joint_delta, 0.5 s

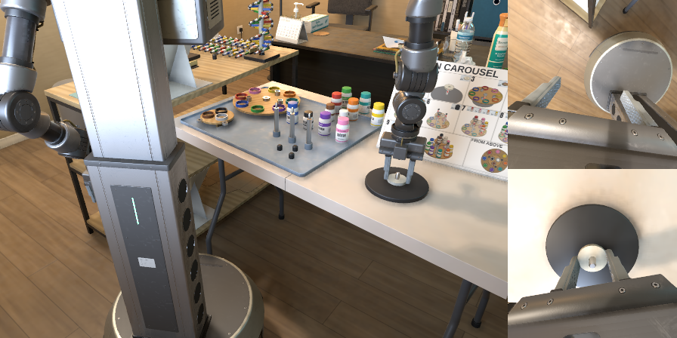R joints 41 86 -129 90 -2 -4 -72, 95 -651 751, 0 -1 -100, -26 -97 1, 47. L joints -39 4 -6 91 0 -47 1, 95 248 584, 8 -3 -100, -13 -99 2, 110. Torso joints 836. Base. Camera -934 -457 1373, 84 17 -51, 18 -98 -3

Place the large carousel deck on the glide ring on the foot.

R495493498493507501504515 B500500500
